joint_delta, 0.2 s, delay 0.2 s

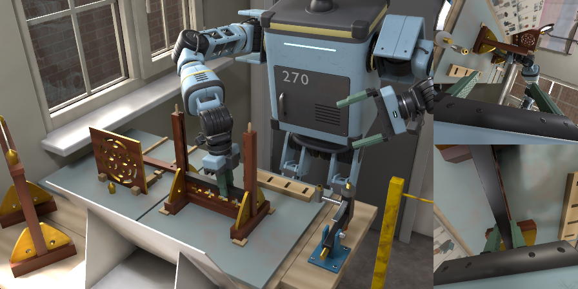R joints 111 11 -119 71 -66 62 143, 541 -44 109, 0 13 -99, -100 1 0, 21. L joints 57 87 -41 128 -49 37 -135, 392 234 313, 38 -83 -40, 16 -37 92, 110. Torso joints 501. Base. Camera 1386 527 824, -71 -50 -49, -56 83 -5

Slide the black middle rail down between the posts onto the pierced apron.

R500501499502498498502520 L500501501501501500500500 B500500500
